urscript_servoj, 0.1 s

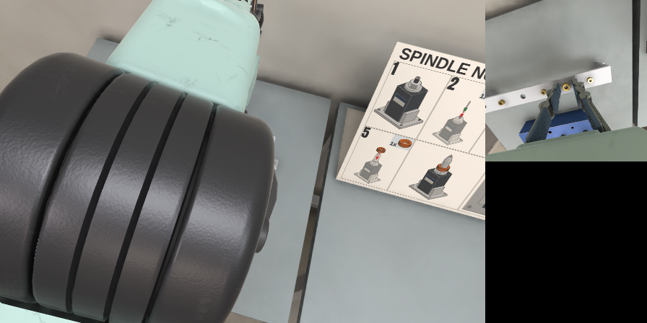R joints -6 50 15 78 -14 54 10, 605 157 109, 0 0 -100, 24 -97 0, 30. Torso joints 383. Base. Camera 299 -10 703, 39 15 -91, 49 -87 7
servoj([-0.1083, 0.8679, 0.2579, 1.3535, -0.2429, 0.9499, 0.1774])
rq_move(200)
set_torso([0.383])
set_base([0.000, 0.000, 0.0000])

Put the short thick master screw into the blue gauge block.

rq_move(255)
set_base([0.000, 0.000, -0.0001])
